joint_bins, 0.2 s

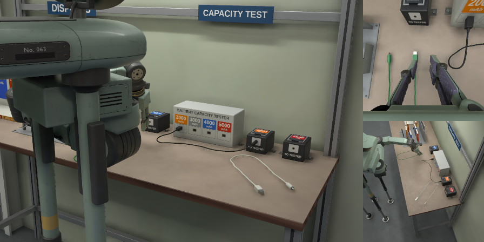R joints -111 95 74 121 99 87 -38, 559 385 934, 31 31 -90, 48 -87 -14, 30. Torso joints 618. Base. Camera -248 -858 1375, 60 75 -28, 78 -63 2

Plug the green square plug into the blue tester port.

131 130 130 107 106 142 143 64 128 128 128 128
